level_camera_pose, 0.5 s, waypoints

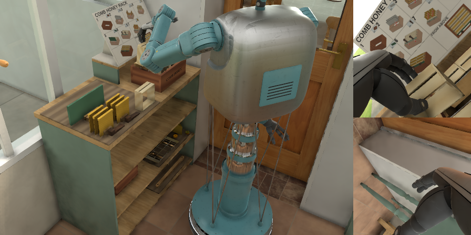R 595 1214 1501, 40 52 -75, 76 27 59, 96, tips 15 -12 123, 21 106 124, 4 106 125. L -129 773 1739, -11 99 0, 81 9 -57, 41, tips 15 -18 124, 24 -75 126, 7 -75 125. Base. Camera 1822, 2 58 81, 100 -3 0
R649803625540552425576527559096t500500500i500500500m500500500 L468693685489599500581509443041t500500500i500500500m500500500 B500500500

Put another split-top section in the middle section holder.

L477694694486599500584512448027t501490499i499506499m500505499
